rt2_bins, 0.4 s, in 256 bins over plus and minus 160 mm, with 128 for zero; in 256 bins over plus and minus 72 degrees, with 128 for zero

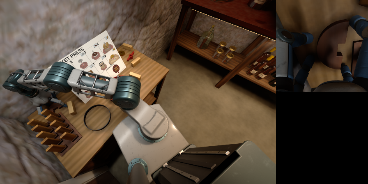R 539 468 21, -2 0 -100, -81 59 2, 99, tips 0 -37 157, 81 0 158, 0 81 158, -37 0 158. Base. Camera -5 130 738, 40 -25 -88, -52 -85 0

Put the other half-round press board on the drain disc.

0 128 128 128 128 128 128 148 128 142 128 125 128 128 128 125 128 138 128 128 128 128 128
